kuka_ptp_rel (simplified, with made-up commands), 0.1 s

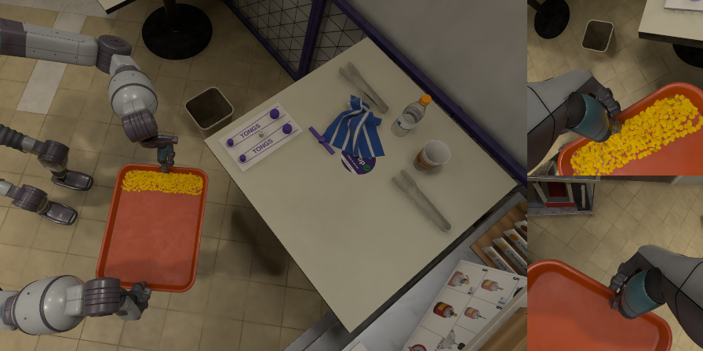R joints 80 34 -28 87 46 -115 101, 810 -294 731, -12 56 -82, 15 -80 -58, 0, tips 22 55 151, 33 76 153, 9 74 153. L joints 83 31 -46 104 57 -114 152, 733 101 732, 10 -58 -81, 15 -80 59, 0, tips 22 -55 151, 33 -74 154, 9 -73 153. Torso joints 285. Base. Camera 1148 -233 1884, -6 33 -94, 96 27 3

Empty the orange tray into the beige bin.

R: PTP_REL {A1 0.27, A2 0.19, A3 -0.05, A4 0.35, A5 0.21, A6 -0.01, A7 0.22}
L: PTP_REL {A1 0.37, A2 0.21, A3 -0.21, A4 0.27, A5 0.15, A6 0.17, A7 0.24}
SET_torso({t1 -8.9})
